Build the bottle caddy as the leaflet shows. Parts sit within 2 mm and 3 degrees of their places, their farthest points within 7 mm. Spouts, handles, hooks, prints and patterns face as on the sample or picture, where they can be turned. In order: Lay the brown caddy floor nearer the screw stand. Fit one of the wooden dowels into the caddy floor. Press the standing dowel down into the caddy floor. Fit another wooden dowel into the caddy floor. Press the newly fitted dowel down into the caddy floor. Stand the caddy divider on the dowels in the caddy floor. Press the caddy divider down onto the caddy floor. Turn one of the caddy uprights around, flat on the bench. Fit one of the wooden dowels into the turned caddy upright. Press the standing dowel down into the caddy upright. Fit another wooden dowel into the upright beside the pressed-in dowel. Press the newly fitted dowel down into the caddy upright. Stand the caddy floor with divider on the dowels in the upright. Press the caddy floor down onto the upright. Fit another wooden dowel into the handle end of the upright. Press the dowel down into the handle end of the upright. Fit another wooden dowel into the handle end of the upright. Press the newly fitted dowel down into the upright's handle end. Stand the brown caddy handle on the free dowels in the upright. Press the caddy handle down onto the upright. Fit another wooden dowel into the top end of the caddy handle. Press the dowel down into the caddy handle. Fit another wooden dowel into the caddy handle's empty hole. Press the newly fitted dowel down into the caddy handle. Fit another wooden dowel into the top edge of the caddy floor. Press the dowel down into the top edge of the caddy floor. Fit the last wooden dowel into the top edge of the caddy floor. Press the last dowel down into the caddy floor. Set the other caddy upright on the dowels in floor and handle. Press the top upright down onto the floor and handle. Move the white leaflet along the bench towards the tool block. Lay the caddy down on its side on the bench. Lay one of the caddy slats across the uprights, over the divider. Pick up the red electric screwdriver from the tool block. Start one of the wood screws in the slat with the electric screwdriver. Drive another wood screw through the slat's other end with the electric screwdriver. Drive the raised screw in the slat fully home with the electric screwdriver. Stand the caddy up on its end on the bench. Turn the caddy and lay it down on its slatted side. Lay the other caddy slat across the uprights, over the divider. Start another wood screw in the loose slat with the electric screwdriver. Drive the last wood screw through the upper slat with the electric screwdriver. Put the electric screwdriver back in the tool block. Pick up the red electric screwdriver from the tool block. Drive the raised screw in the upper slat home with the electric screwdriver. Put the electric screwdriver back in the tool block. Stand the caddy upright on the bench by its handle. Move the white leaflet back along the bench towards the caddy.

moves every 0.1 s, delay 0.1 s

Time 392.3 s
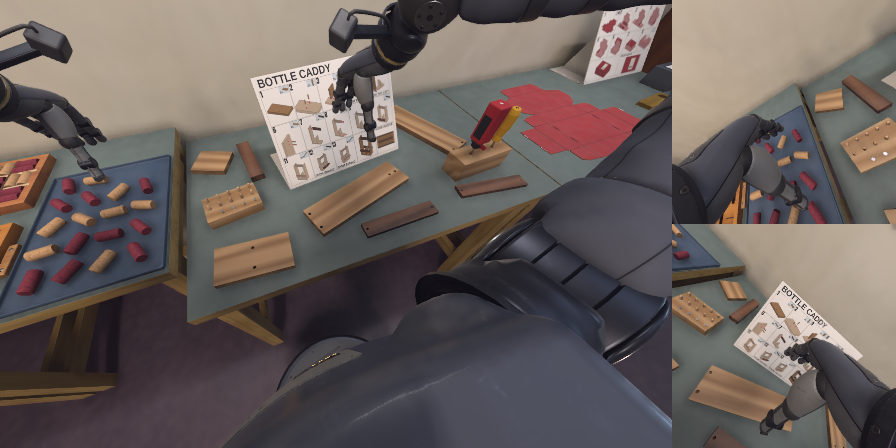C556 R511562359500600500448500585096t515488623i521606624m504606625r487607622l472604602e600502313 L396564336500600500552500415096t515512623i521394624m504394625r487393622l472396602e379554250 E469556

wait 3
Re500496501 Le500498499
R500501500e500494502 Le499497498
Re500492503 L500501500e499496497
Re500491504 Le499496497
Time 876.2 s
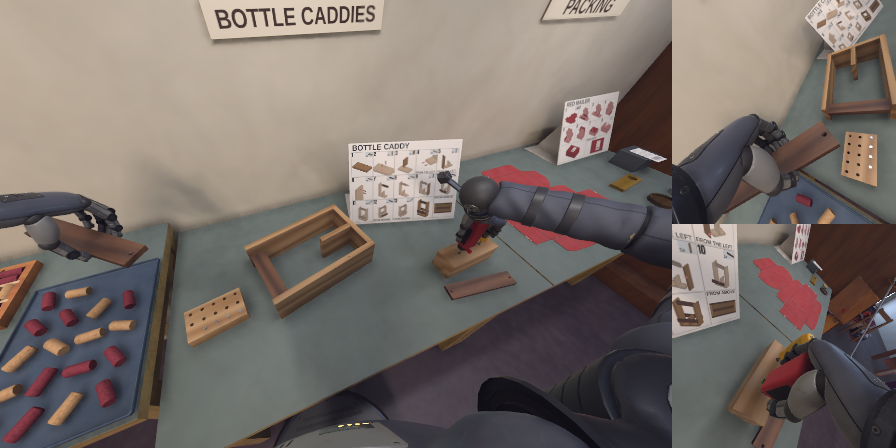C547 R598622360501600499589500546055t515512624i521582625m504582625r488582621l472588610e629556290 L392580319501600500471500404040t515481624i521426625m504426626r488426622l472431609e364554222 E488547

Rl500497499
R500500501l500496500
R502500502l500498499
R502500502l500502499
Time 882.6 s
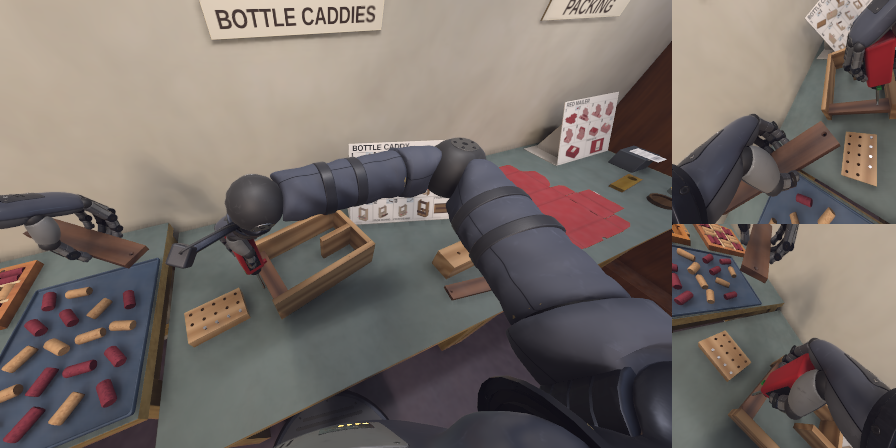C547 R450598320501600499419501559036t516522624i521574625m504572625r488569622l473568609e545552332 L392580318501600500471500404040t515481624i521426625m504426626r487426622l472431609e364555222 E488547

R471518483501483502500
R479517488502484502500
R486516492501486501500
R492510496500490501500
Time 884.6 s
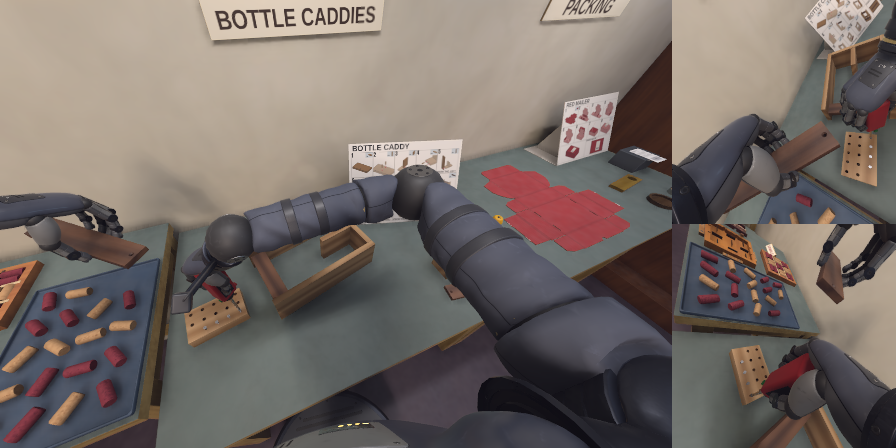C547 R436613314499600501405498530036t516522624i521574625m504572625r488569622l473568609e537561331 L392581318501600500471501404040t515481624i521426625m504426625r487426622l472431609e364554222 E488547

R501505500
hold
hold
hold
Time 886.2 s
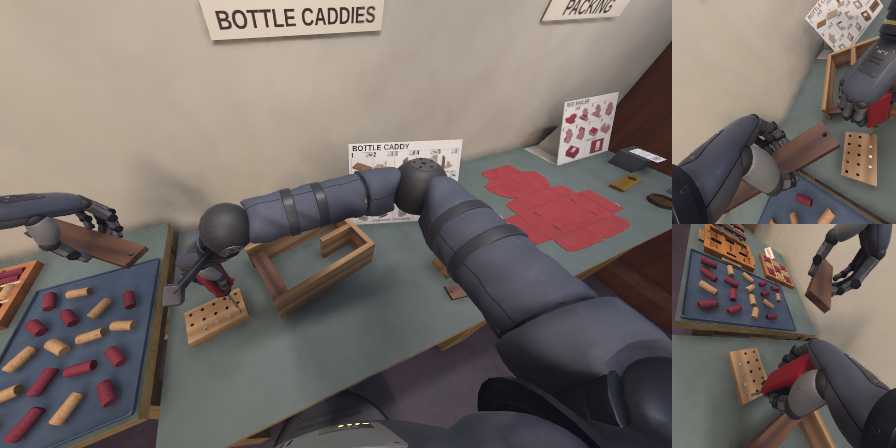C547 R436606313499600501405499530036t516522624i521573625m504572625r488569622l473568609e537557331 L392581318501600500471501404040t515481624i521426625m504426625r487426622l472431609e364554222 E488547

R500493499
R501496499
Re499495500
hold
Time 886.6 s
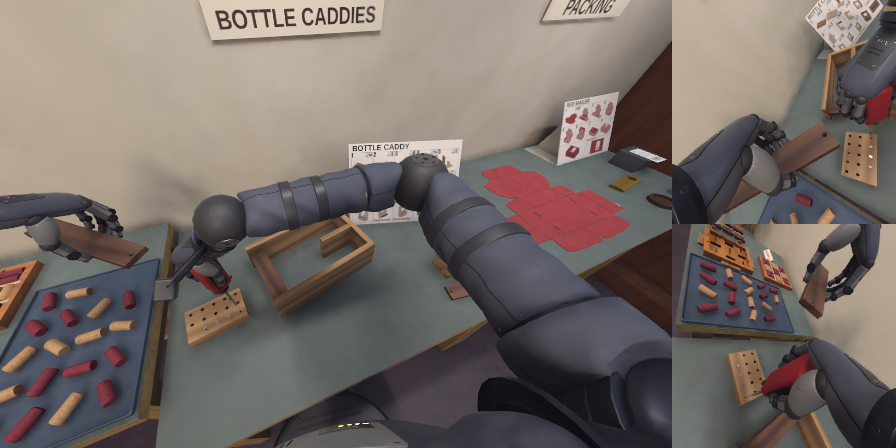C547 R436603313499600501405499530036t516522624i521573625m504572625r488569622l473568609e537555331 L392581318501600500471500404040t515481624i521426625m504426625r487426622l472431609e364554222 E488547

hold
E502500
E519500
E548500
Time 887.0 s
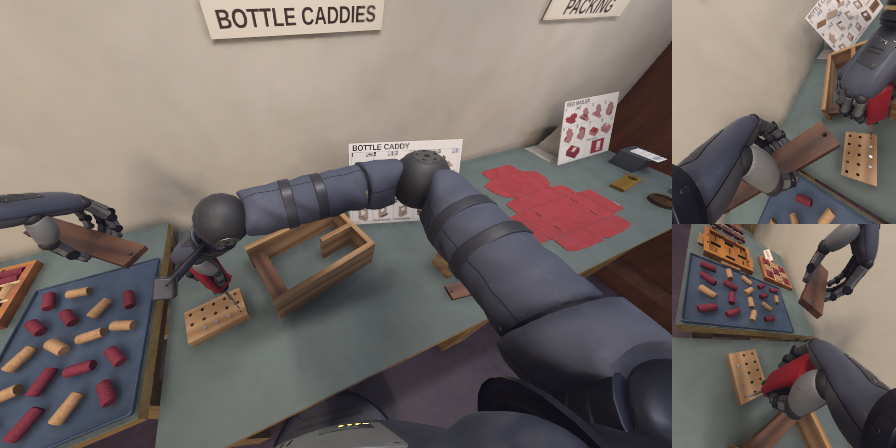C547 R437603314499600501405499531036t516522624i521573625m504572625r488569622l473568609e538554331 L393580319501600500471500404040t515481624i521426625m504426625r487426622l472431609e364554223 E488547

E580500
E601500
E602500
E581500
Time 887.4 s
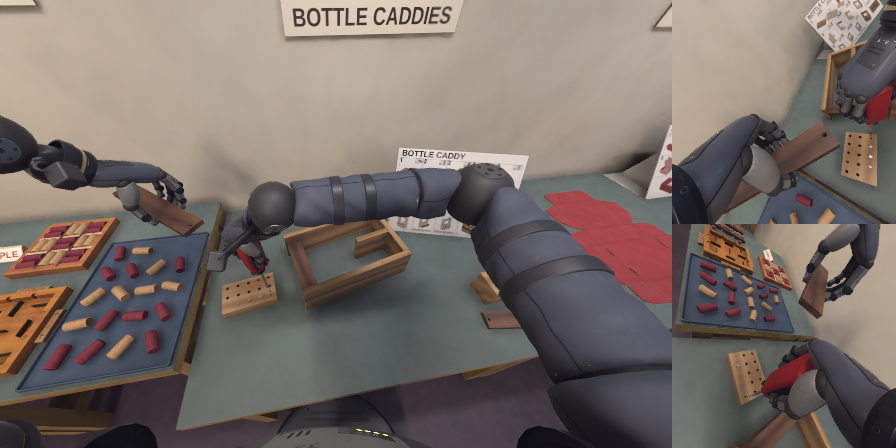C547 R465603331499600502420499559036t516522624i521573625m504572625r488569622l473568609e567554314 L426580350501600500442500419040t515481624i521426625m504426625r487426622l472431609e367554268 E507547

hold
hold
hold
hold
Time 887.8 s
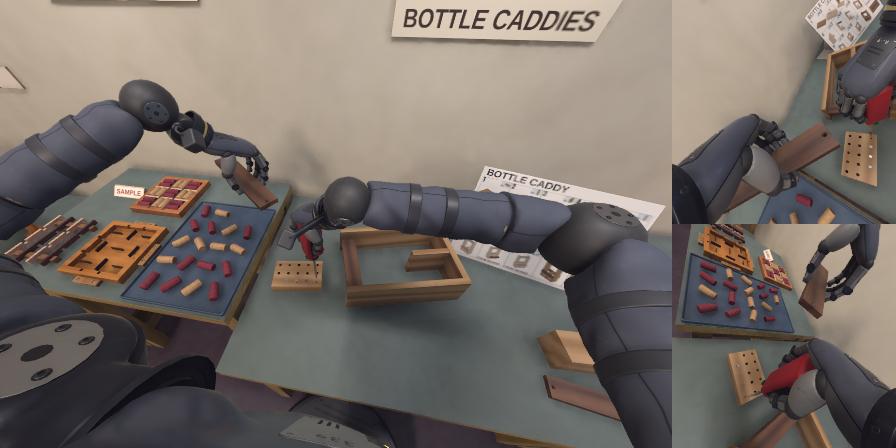C547 R487603336500600502434499576036t516522624i521573625m504572625r488569622l473568609e583554298 L453580363501600500425500433040t515481624i521426625m504426625r487426622l472431609e378554296 E520547

hold
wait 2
R505496499 L505501498
R512493498t501535488i500479495m500489496r500493497 L512504497500502500500t501481496m500507498r500502500
R523487497500501500500 L524508496499504500500
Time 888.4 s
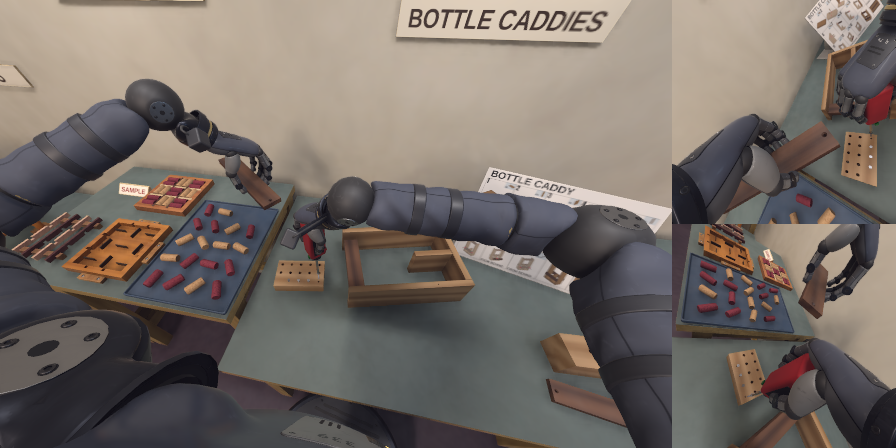C547 R489602336500600502435499576036t516522624i521573625m504572625r488569622l473568609e585554297 L455581363501600500425501434040t515481624i521426625m504426625r487426622l472431609e379555298 E520547

R533482496501502500500 L534512495499506500500
R542477495501502500500r500494498 L543515493500507500500e518515525
R548475494501502500500 L548517492500508500500
R549474493500503500500e540486475 L550517492500508500500
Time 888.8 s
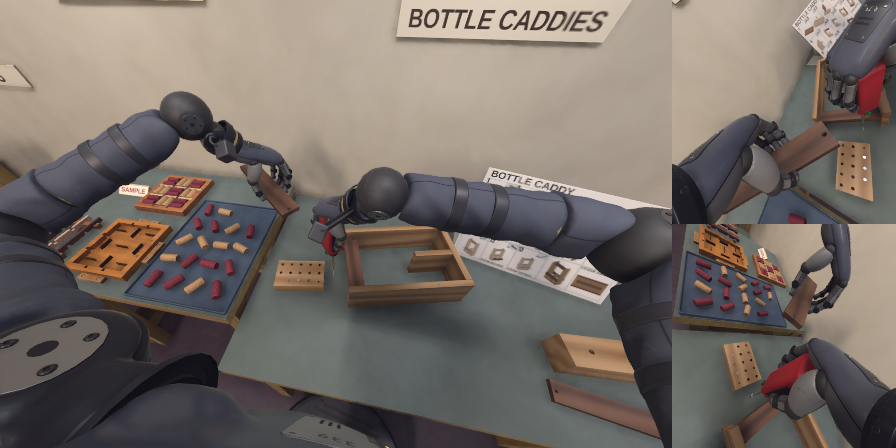C547 R504595334500600503437498577036t515521624i522573626m504572625r487570621l473568609e600550290 L469587361501600499419500441040t515481624i521426625m504426625r487426622l472431609e386562308 E520547

R549475493500503500500e538484472 L550518491499508500500
R548476492500503499500 L550519491499509500500
R548477491499504499500 L549519492499509500500
R548476491499504499500 L549517492500508499500
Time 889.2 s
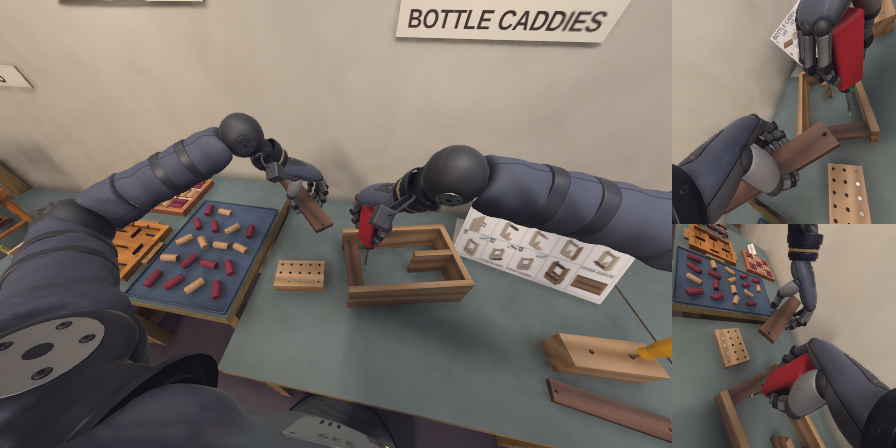C547 R525585331500600503440497580036t515521624i522573626m504572625r487570621l473568609e615544278 L491595358500600497412499452040t515481624i521426625m504426625r487426622l472431609e401571321 E520547

R549477490499504500500 L550518491500508499500
R549478488499505500500 L550519491500508500500
R549478488499506499500e524493463 L550518492499508500500
R549478488498505499500e521493463 L549517492499508499500
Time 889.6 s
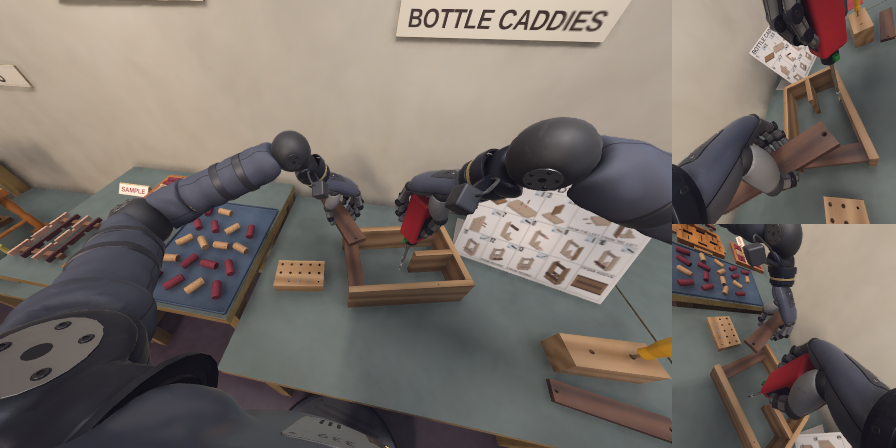C547 R546575327500600502446498584036t515521624i522573626m504572625r487570621l473568609e627542262 L512603354500600496407498463040t515481624i521426625m504426625r487426622l472431609e418578329 E520547

R549478487498505500500e519494461 L549517492500508499500
R548478486499506500500e517497461 L549517491500508500500
R548477486499506500500e514498463 L550516491500508500500
R547478486499506500500e511498465 L550514492500507499500
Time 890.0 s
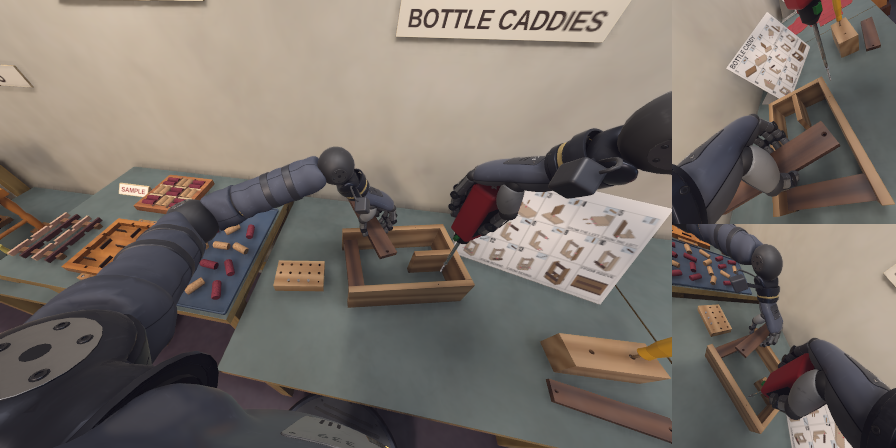C547 R567566321500600500454500589036t515521624i522573626m504572625r487570621l473568609e635541245 L534611351499600494403498474040t515481624i521426625m504426625r487426622l472431609e437583333 E520547

R547478486499506500500e509498466 L550514492499507499500
R547478485499506500500 L549515492499507499500
R547478485499507500500 L548516492500508499500
R547478484500508500500 L543518493500508499500
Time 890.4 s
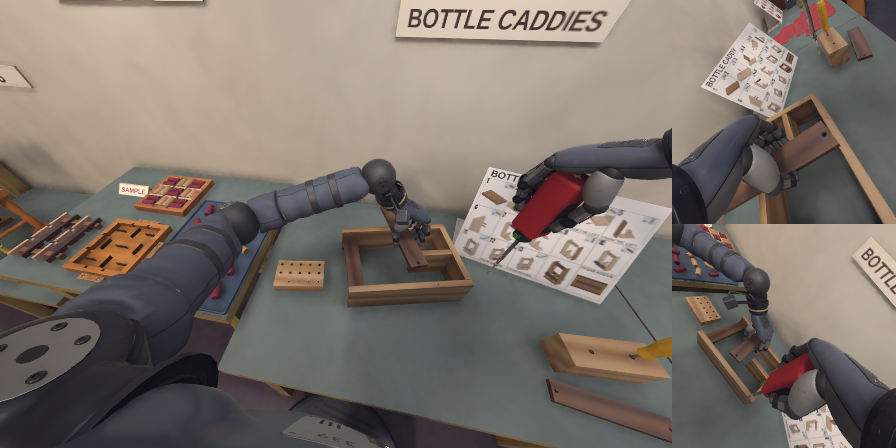C547 R587558315500600499462501592036t515521624i522573626m504572625r487570621l473568609e638541231 L555617348500600493401498485040t515481624i521426625m504426625r487426622l472431609e457585333 E520547

R547478483500509499500 L535520494500507500500
R547478483500509499500 L524520496500506500500
R545478484500509499500 L513517497500504499500
R541480486500508500500 L505512499500502499500
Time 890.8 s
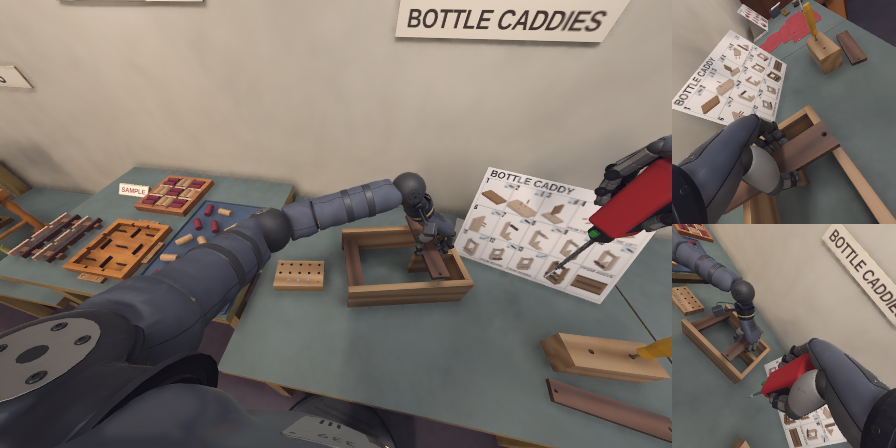C547 R608549308500600499474501597036t515521624i522573626m504572625r487570621l473568609e638542221 L568626346498600492400498496040t515481624i521426625m504426625r487426622l472431609e469587330 E520547

R535483488500507500500 L500507500
R525487491500505499500
R515492494500503499500t503535488e500498494
R506496497500502499500e500498496
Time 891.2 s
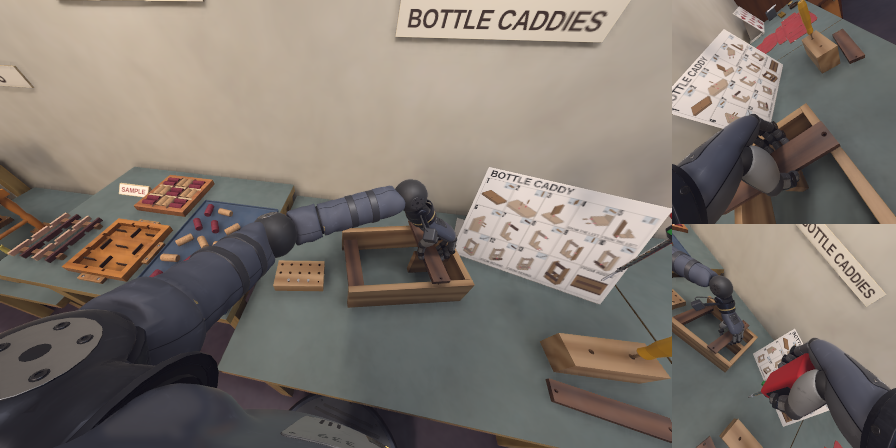C547 R621543304500600500483500599036t515521624i522573626m504572625r487570621l473568609e639541218 L569629345499600492400499497040t515481624i521426625m504426625r487426622l472431609e469588330 E520547

Re500499498
hold
hold
L500499500
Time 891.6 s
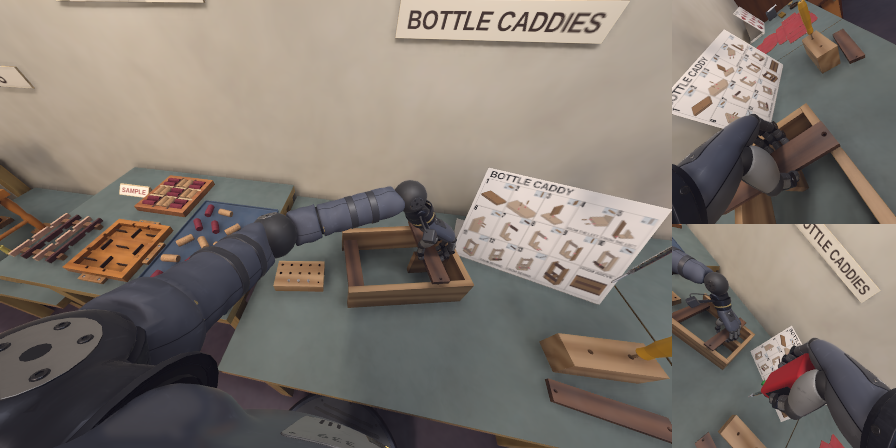C547 R623543303500600500484500599036t516521624i522573626m504572625r487570621l473568609e639542217 L569629345499600492400499497040t515481624i521426625m504426625r487426622l472431609e470588330 E520547

hold
hold
Lt499481496m500506499r501503499
R499498500
hold
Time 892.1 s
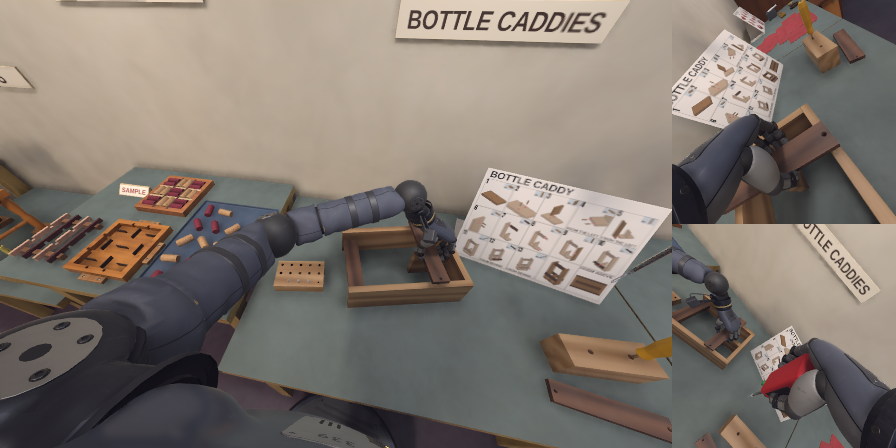C547 R622543303500600500484501599036t516521624i522573626m504572625r487570621l473568609e639541217 L569629345499600492400499497040t515481624i521426625m504426625r488426622l472431609e470588330 E520547

R499498499
R499498499
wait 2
L500501499
L501503499500499501500
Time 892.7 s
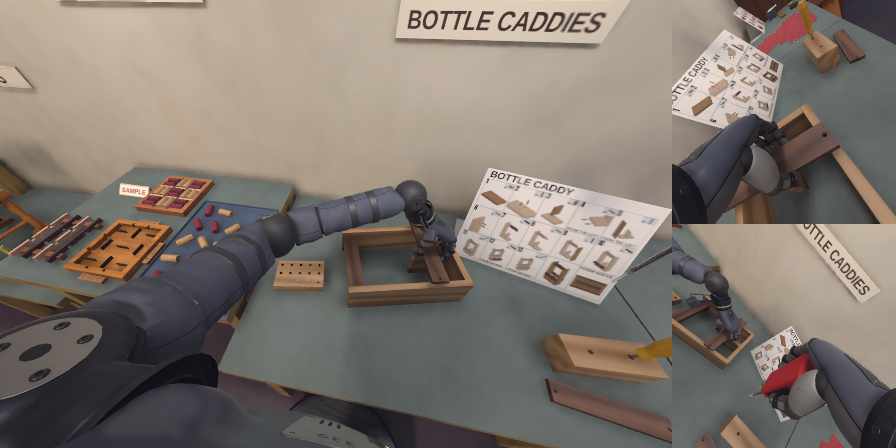C547 R622543303500600500484500599036t516521624i522573626m504572625r487570621l473568609e639541217 L570629345499600492400499497040t514481624i521426625m504426626r488426622l472431609e470588329 E520547

L501506499
L501507499500499501500
L501507499
L500506499t501481496m500507498r500502500
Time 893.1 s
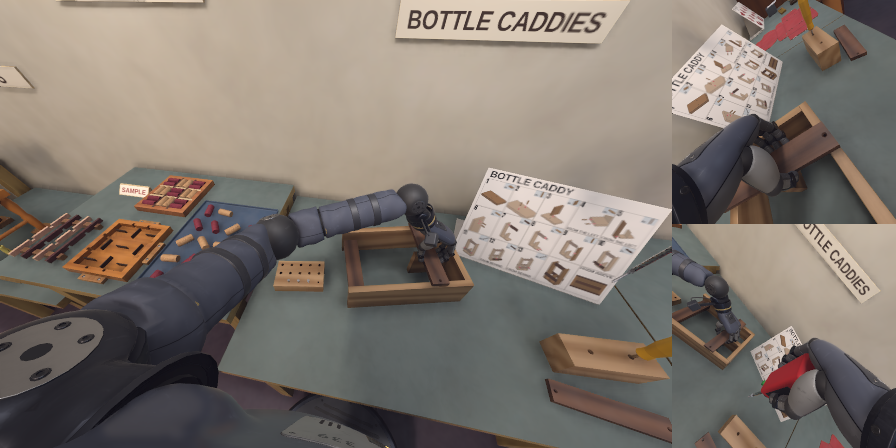C547 R622543303500600500484500599036t516521624i522573626m504572625r487570621l473568609e639541217 L570632345498600492400497495040t514481624i521426625m504426626r488426622l472431609e471589329 E520547

L499505500
L499503500
hold
hold
hold
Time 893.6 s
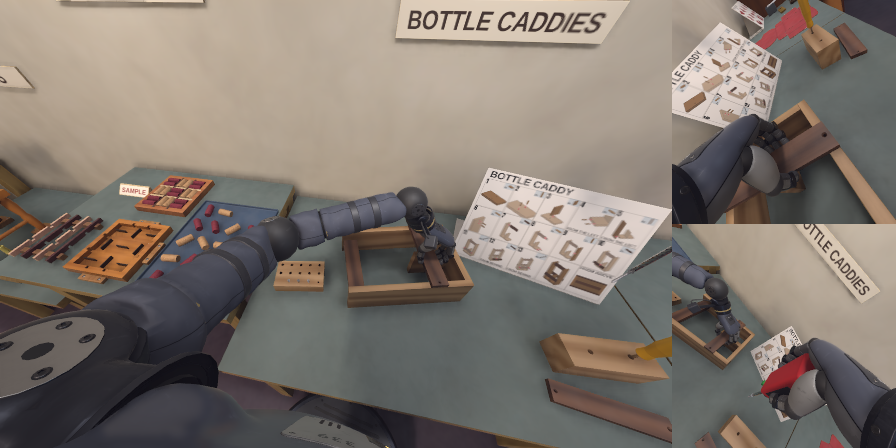C547 R622543303500600500484500599036t516521624i522573626m504572625r487570621l473568609e639541217 L570633345498600492400498495040t515481624i521426625m504426625r488426622l472431609e471590328 E520547

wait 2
R497500504500499500500
R493503510499497500500i498479494m501488495r501495499
R487507521498494500500
R482511530498492499500
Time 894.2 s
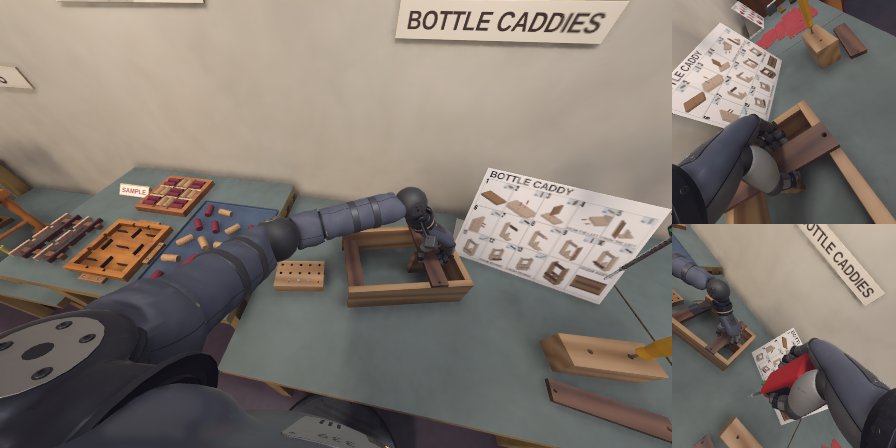C547 R620544308500600498480502598036t516521624i521573626m504571625r488569621l473568609e639541222 L570633345498600492400497495040t515481624i521426625m504426625r488426622l472431609e471590329 E520547

R477515537498490499500
R475517542498489499500e495497536
R473518544499489499500e492495540
R473516544500490500500
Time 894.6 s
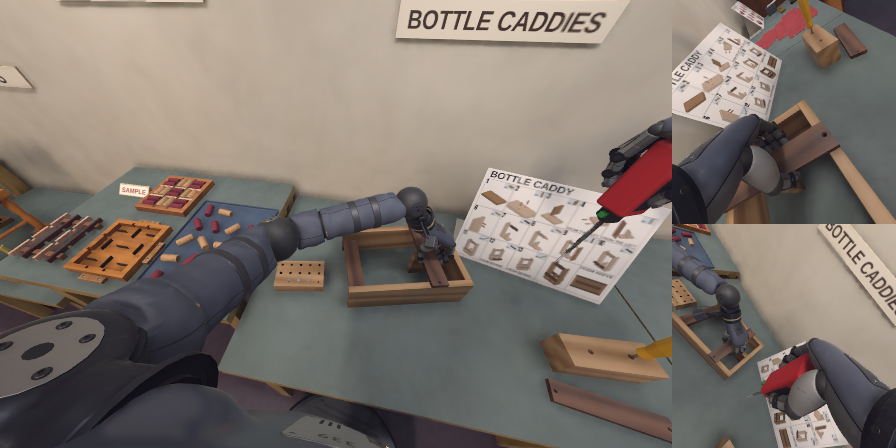C547 R610551325502600495465505593036t516521624i521573625m504571625r488569621l473568609e636539238 L570633345498600492400498495040t515481624i521426625m504426625r488426622l472431609e471590329 E520547

R473517543502491500500
R473518542503492501500
R473518541503493501500
R472517542504493500500
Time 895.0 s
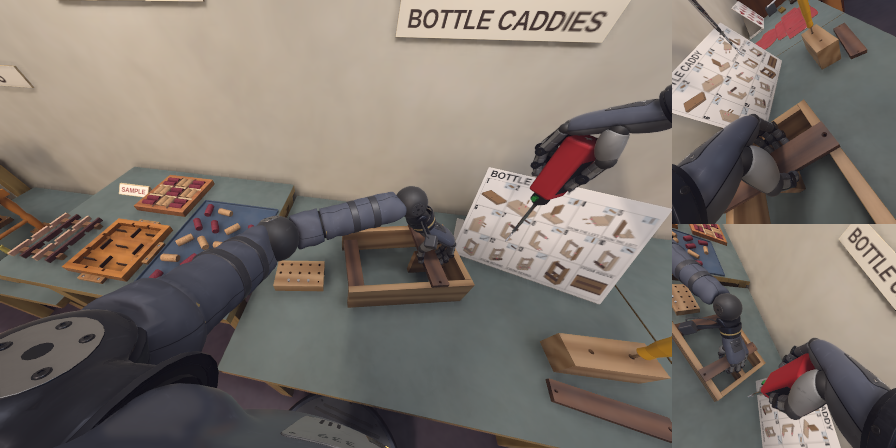C547 R598559343501600498453502588036t516521624i521573625m504571625r488569621l473568609e631541254 L570633345498600492400497495040t515481624i521426625m504426625r488426622l472431609e471589329 E520547

R472517541504494500500
R471518540504494501500e482505531
R470519539503494501500
R468518537502494500500
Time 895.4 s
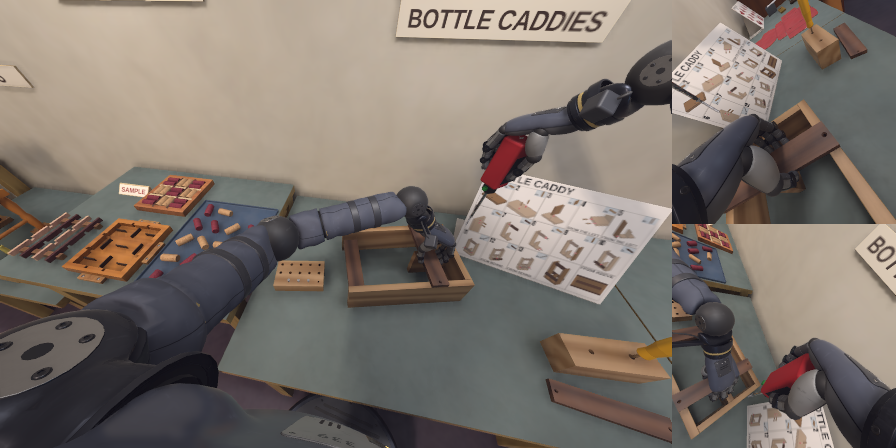C547 R586568361500600503445498584036t516521624i521573625m504571625r488569621l473568609e623544269 L570633345498600492400498495040t515481624i521426625m504426625r488426622l472431609e471589329 E520547

R466519535501494500500
R465520531501494500500
R468522525500494500500
R474520518499495500500
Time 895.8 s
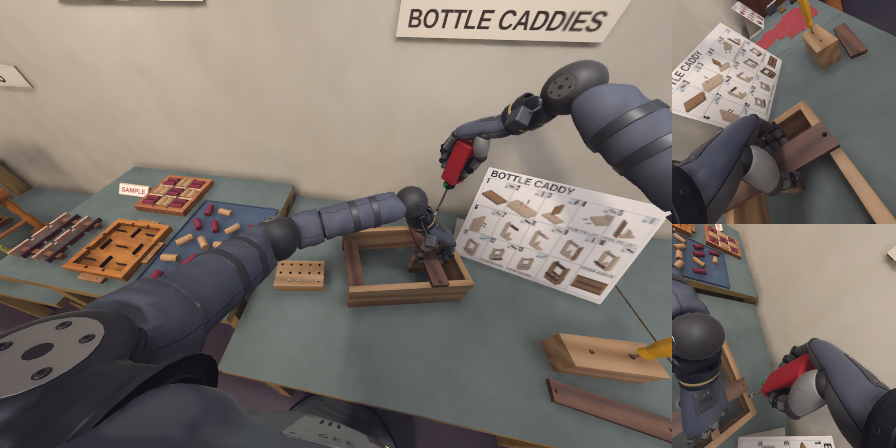C547 R571577374500600503438498578036t516521624i521573625m504571625r488569621l473568609e611548282 L570633345498600492400498495040t515481624i521426625m504426625r488426622l472431609e471589328 E520547

R483516511499496500500e484503514
R490510506499497500500
hold
R499500499
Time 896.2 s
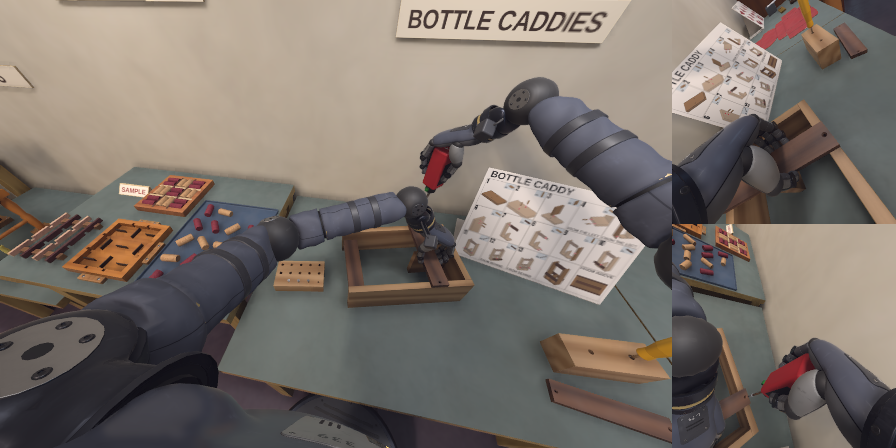C547 R566583377500600501434499575036t516521624i521573625m504571625r488569621l473568609e606549286 L570633345498600492400498495040t515481624i521426625m504426625r488426622l472431609e471590328 E520547

hold
hold
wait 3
R501499500
hold
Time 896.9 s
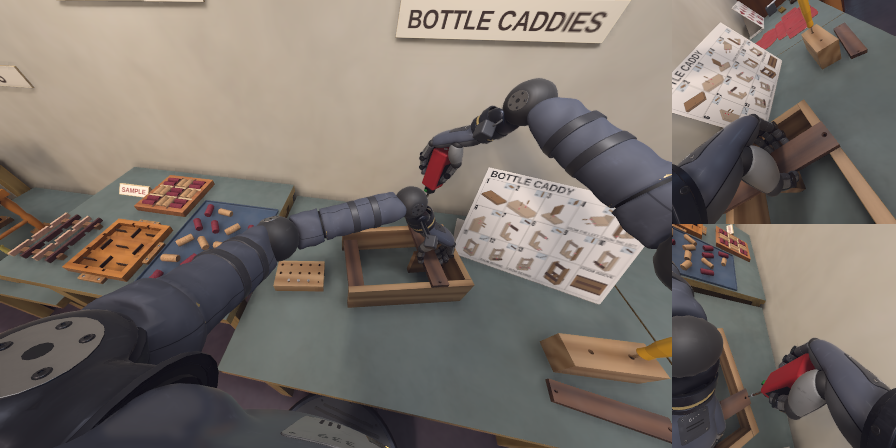C547 R566583377500600501434499576036t516521624i521573625m504571625r488569621l473568609e606549286 L570633345498600492400498495040t515481624i521426625m504426625r488426622l472431609e471590328 E520547

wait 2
R500500500
R500502501
R500505501
R500506500
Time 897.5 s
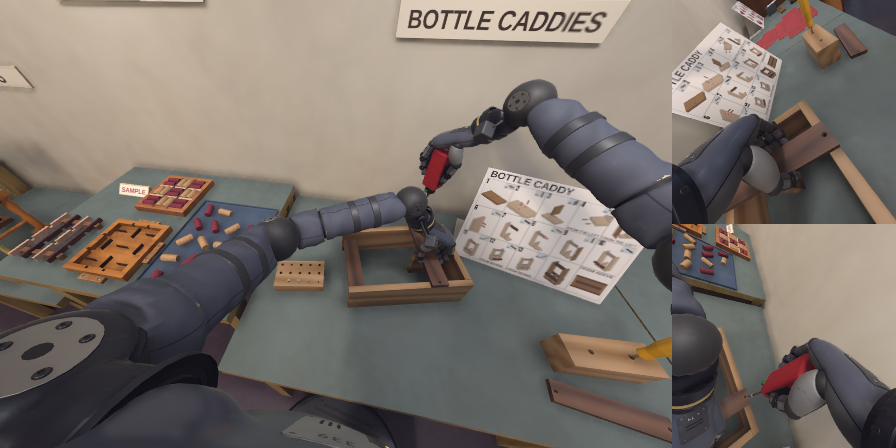C547 R567584378500600501434499576036t516521624i521573625m504571625r488569621l473568609e606550286 L570633345498600492400498495040t515481624i521426625m504426625r488426622l472431609e471590328 E520547

R500505500
R500503500 Lt502480496i499509499m501507499r499503499
hold
hold
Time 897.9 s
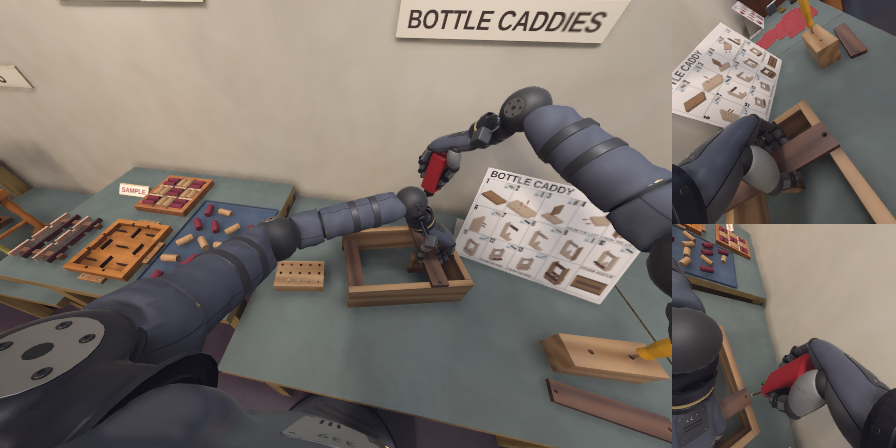C547 R567586378500600501435499576036t516521624i521573625m504571625r488569621l473568609e606551286 L570633345498600492400498495040t515481624i521426625m504426626r487426622l472431609e471590328 E520547

R500499499
hold
hold
Rt501535488i500479494m500489496r500495499
hold
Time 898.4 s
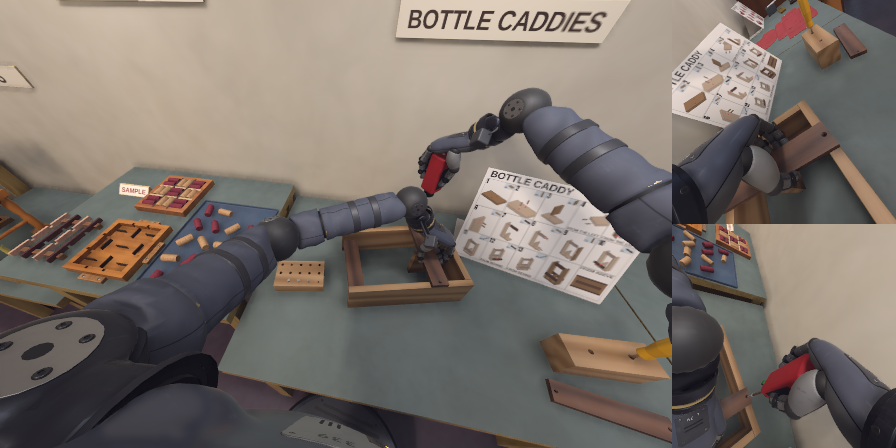C547 R567586378500600501434499576036t516521624i521573625m504571625r488569621l473568609e606551286 L570633345498600492400498495040t515481624i521426626m504426626r487426621l472431609e471590328 E520547

hold
R499499500
R499500500
R499502500
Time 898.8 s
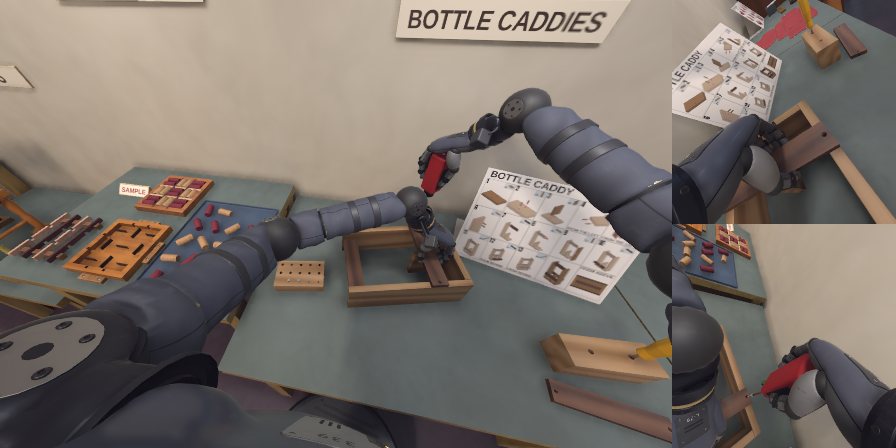C547 R566587378500600501434499576036t516521624i521573625m504571625r488569622l473568609e606551286 L570633345498600492400498495040t515481624i521426626m504426626r487426621l472431609e471590328 E520547

R499502500
R499502500
R499501499
R500501499499500500500
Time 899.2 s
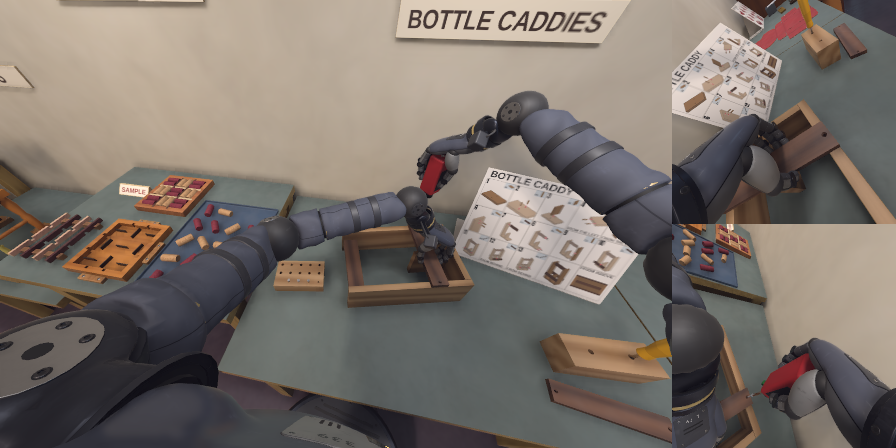C547 R566588378500600501434499575036t515521624i521573625m504571625r488569622l473568609e606552286 L570633345498600492400498495040t515481624i521426626m504426626r487426621l472431609e471590328 E520547

hold
hold
hold
R500499500
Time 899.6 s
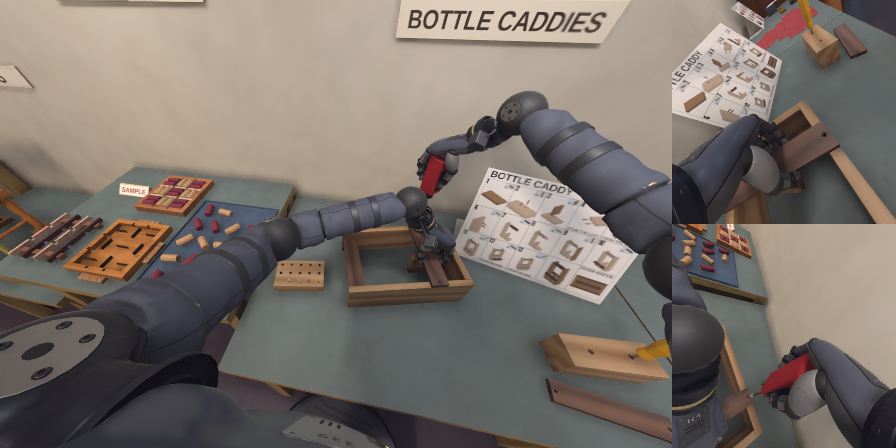C547 R566588378500600500434500576036t515521624i521573625m504571625r488569622l473568609e606552286 L570633345498600492400498495040t515481624i521426626m504426626r487426621l472431609e471590329 E520547

R500497500
R500496500
R500494500
Lt501480496m500507498r501502500
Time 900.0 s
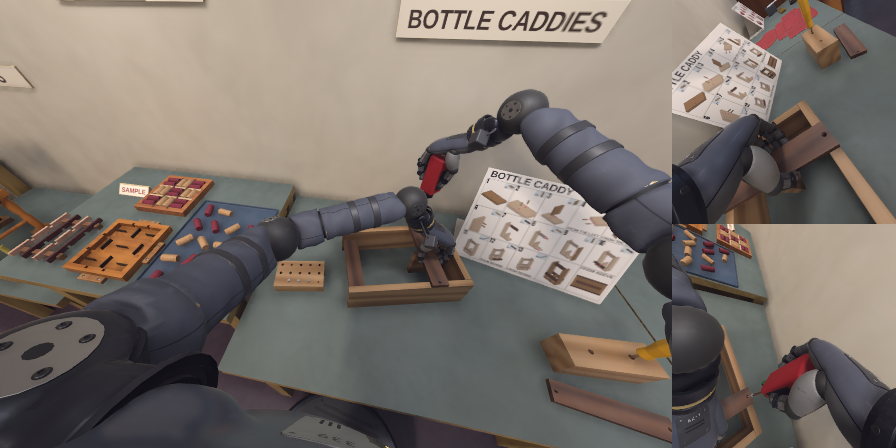C547 R566587378500600500434500576036t515521624i521573625m504571625r488569622l473568609e606552286 L570633345498600492400498495040t515481624i521426626m504426626r487426621l472431609e471590328 E520547

hold
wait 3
R499500500
R499502500
R500503500
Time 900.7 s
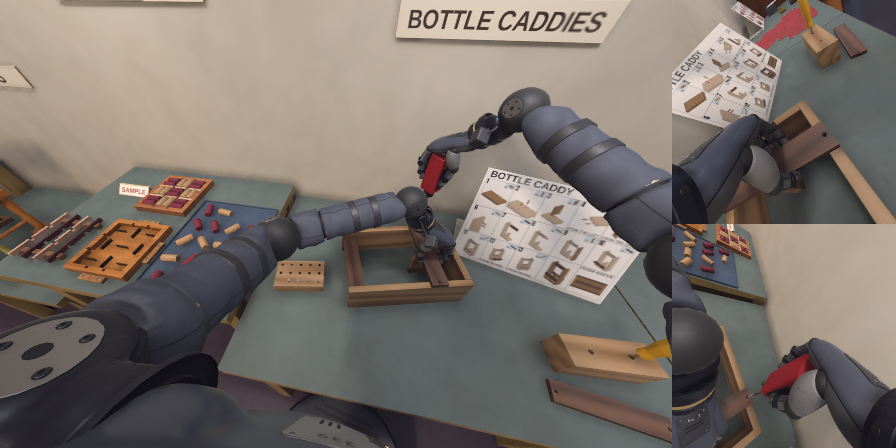C547 R566587378499600500434500576036t515521624i521573625m504571625r488569622l473568609e605552286 L570633345498600492400498495040t515481624i521426626m504426626r487426622l472431609e471590328 E520547

R500502500
R500501500
hold
hold
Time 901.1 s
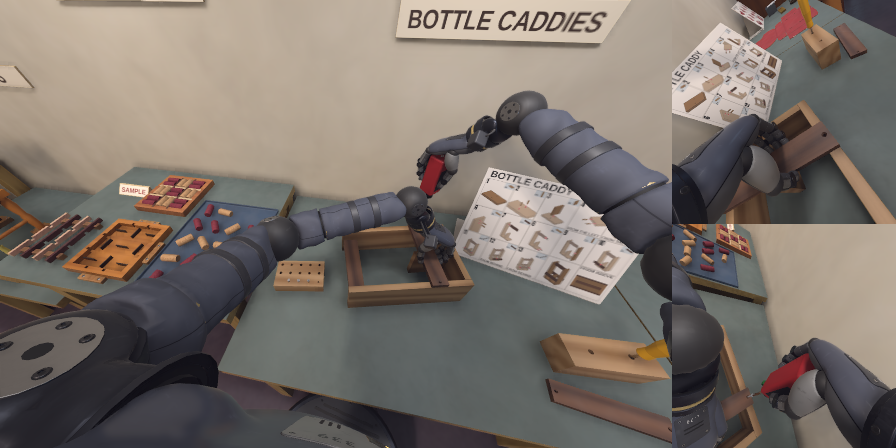C547 R566588378499600500435500576036t515521624i521573625m504571625r488569622l473568609e605552286 L570633345498600492400498495040t515481624i521426626m504426626r487426622l472431609e471590328 E520547

hold
R500500500
hold
hold
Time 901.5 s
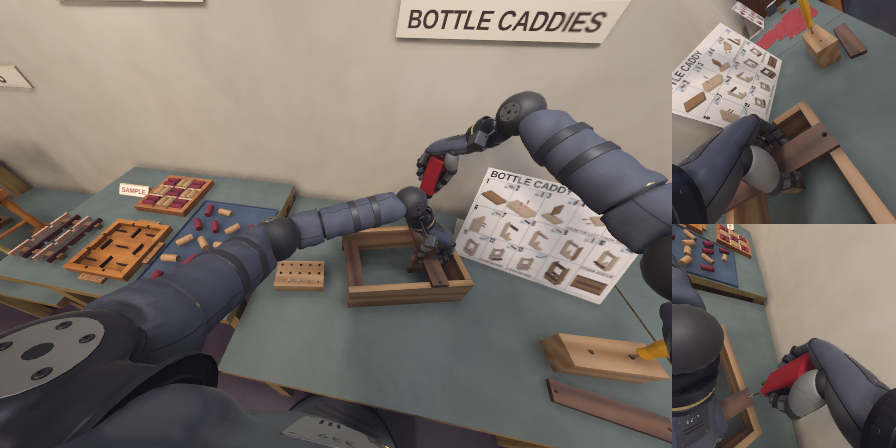C547 R566588378499600500435500576036t515521624i521573625m504571625r488569622l473568609e605552287 L570633345498600492400498495040t515481624i521426626m504426626r487426622l472431609e471590328 E520547

R500499499
hold
hold
hold
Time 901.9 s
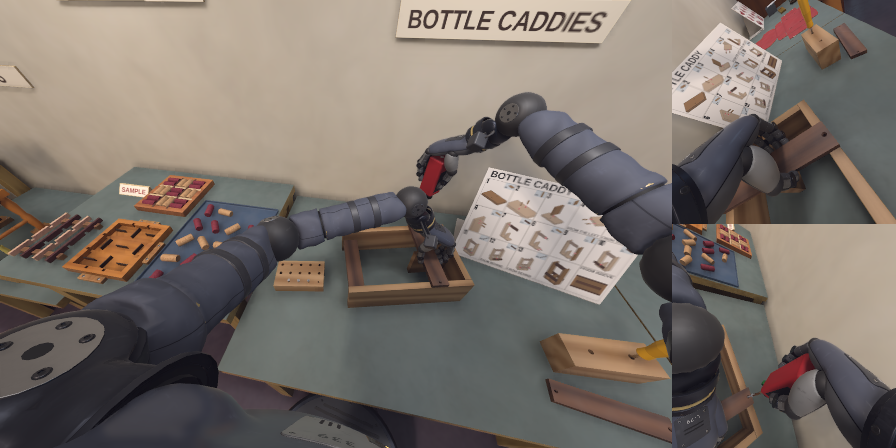C547 R566588378500600500434500576036t515521624i521573625m504571625r488569622l473568609e606553286 L570633345498600492400498495040t515481624i521426626m504426626r487426622l472431609e471590328 E520547

R500500500
R500502500
R500503500
R499504499
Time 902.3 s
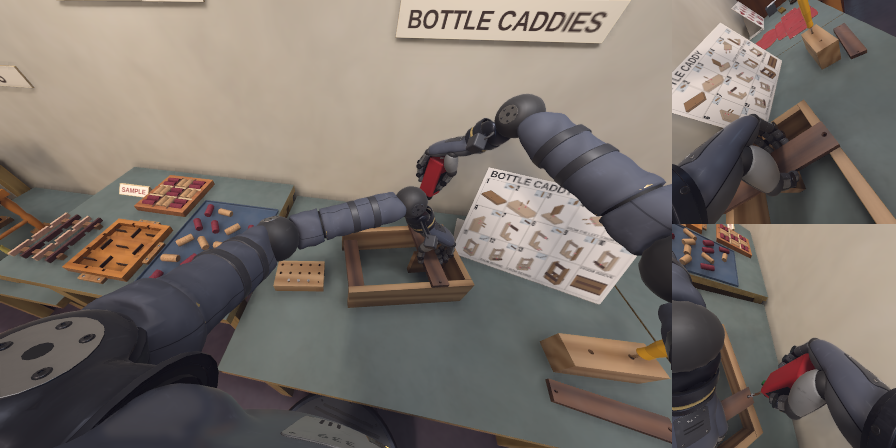C547 R566590378499600500435500576036t515521624i521573625m504571625r488569622l473568609e606553286 L570633345498600492400498495040t515481624i521426626m504426626r487426622l472431609e471590328 E520547

R499504499
R500502500
hold
hold
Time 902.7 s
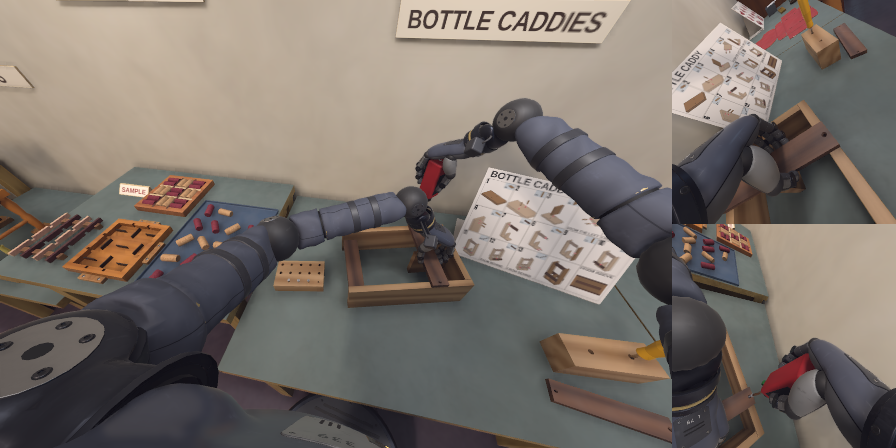C547 R566591378499600500435500576036t515521624i521573625m504571625r488569622l473568609e606554286 L570633345498600492400498495040t515481624i521426626m504426626r487426622l472431609e471590329 E520547

R500499500 L500501500
hold
hold
hold
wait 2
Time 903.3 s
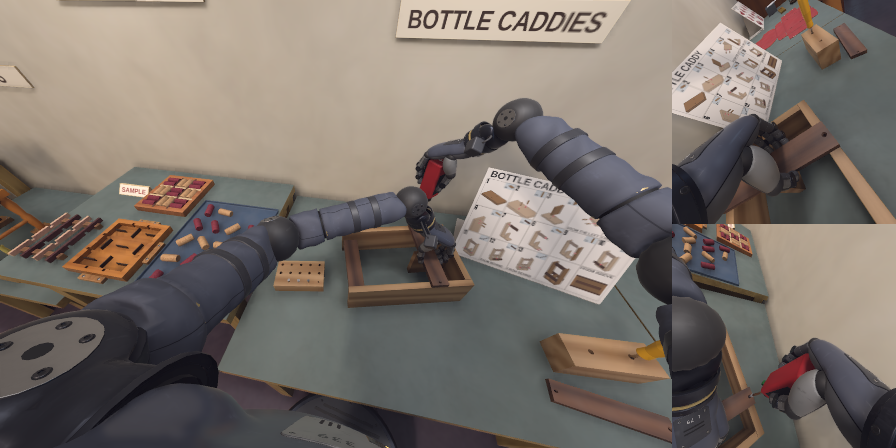C547 R566591378500600500434500576036t515521624i521573625m504571625r488569622l473568609e606554286 L570633345498600492400498495040t515481624i521426626m504426626r487426622l472431609e471590328 E520547

R500500500 Lt500480495
R500501500
hold
R501502500
hold
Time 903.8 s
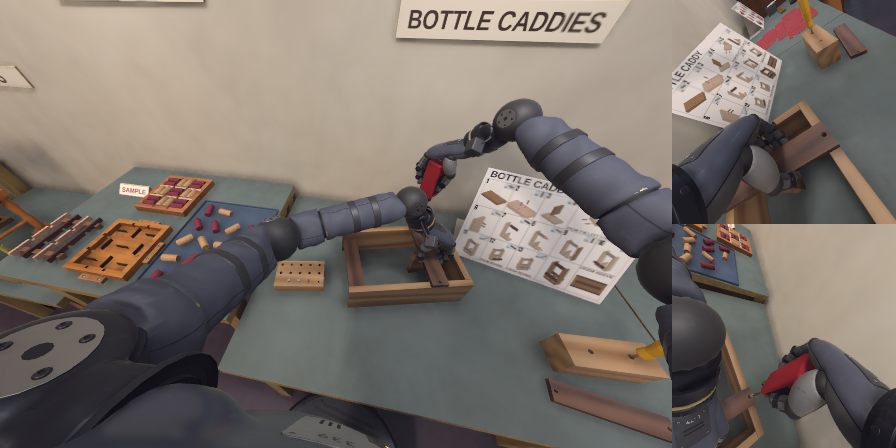C547 R566591378499600500434500576036t515521624i521573625m504571625r488569622l473568609e606554287 L570633345498600492400498495040t515481624i521426626m504426626r487426622l472431609e471590329 E520547

hold
R500502500
R500503500
hold
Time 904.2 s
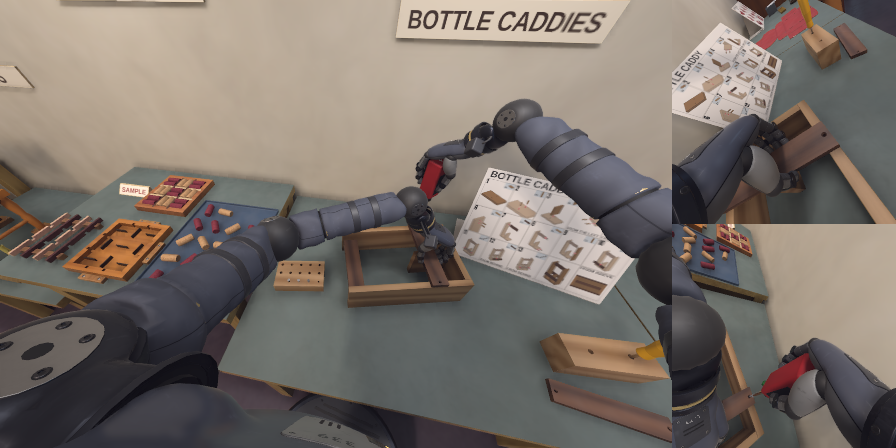C547 R566591378500600500434499576036t515521624i521573625m504571625r488570622l473568609e606554287 L570633345498600492400498495040t515481624i521426626m504426626r487426622l472431609e471590329 E520547

R500504500
hold
R501505501
R501506501
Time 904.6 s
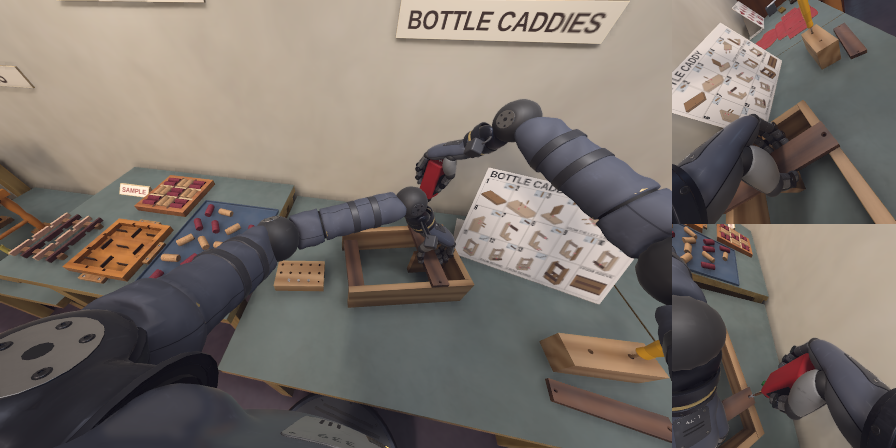C547 R566591378500600500434499575036t515521624i521573625m504571625r488570622l473568609e606554287 L570633345498600492400498495040t515481624i521426626m504426626r487426622l472431609e471590329 E520547

hold
R501507500
R501507500500501500500
hold
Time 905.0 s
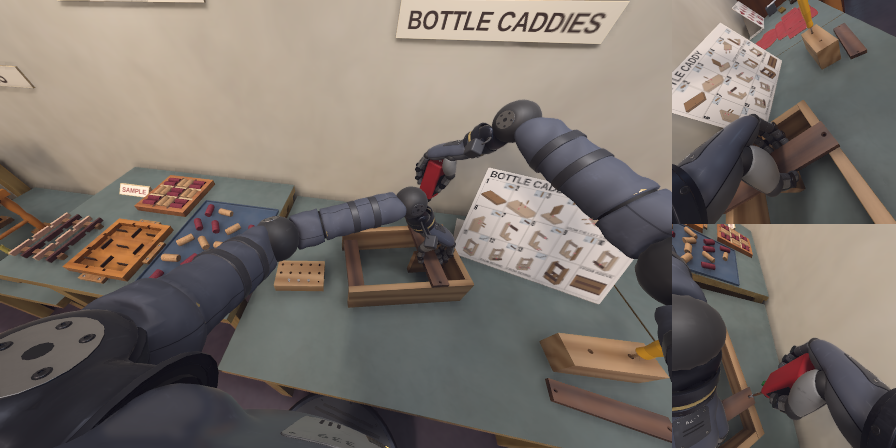C547 R566591378499600501435499576036t515521624i521573625m504571625r488570622l473568609e606554287 L570633345498600492400498495040t515481624i521426626m504426626r487426622l472431609e471590329 E520547

R501507501
hold
hold
hold
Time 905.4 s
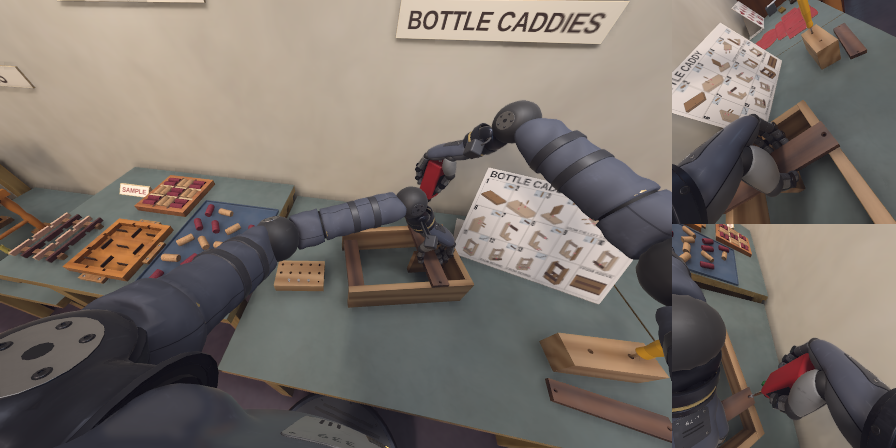C547 R566591378499600501435499576036t515521624i521573625m504571625r488570622l473568609e606554287 L570633345498600492400498495040t515481624i521426626m504426626r487426622l472431609e471590329 E520547

hold
Rt503535488r500494498
hold
hold
